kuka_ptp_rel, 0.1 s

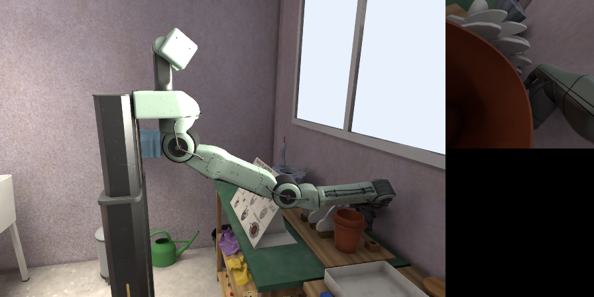R joints 15 59 38 40 -83 -86, 838 -58 59, 19 0 -98, 36 93 7, 12, tips 23 34 129, 24 77 130, 8 52 79, -13 49 71. Torso joints 552. Base. Camera 35 -866 637, 21 95 -24, 98 -22 0

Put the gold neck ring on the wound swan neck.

PTP_REL {A1 0.34, A2 0.50, A3 2.55, A4 1.26, A5 -3.55, A6 0.33}
GRIP(0.0)
